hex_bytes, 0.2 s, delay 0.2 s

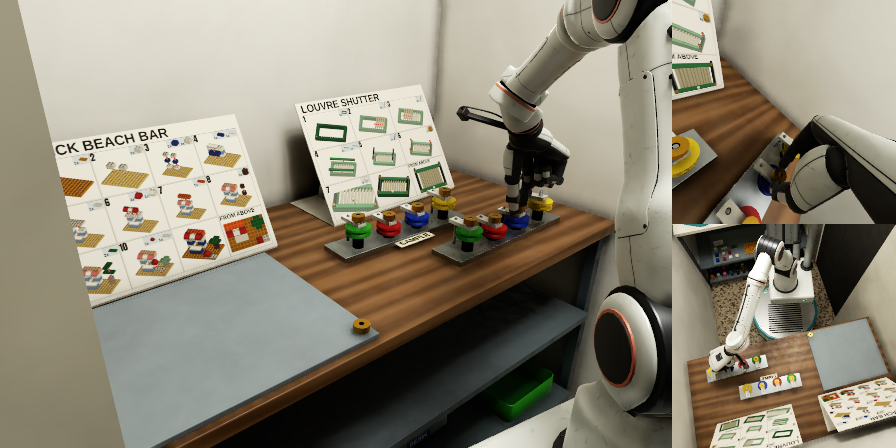R 400 431 1066, 0 100 0, 66 -1 75, 13, tips 22 43 177, 22 90 178, 9 63 99, -14 59 88, -31 58 80. Base. Camera 1330, 0 41 91, 100 1 0

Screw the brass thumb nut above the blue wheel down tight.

7FF802806800800800F4D7718587FF8817B07FE800800800800800800800800800800800800
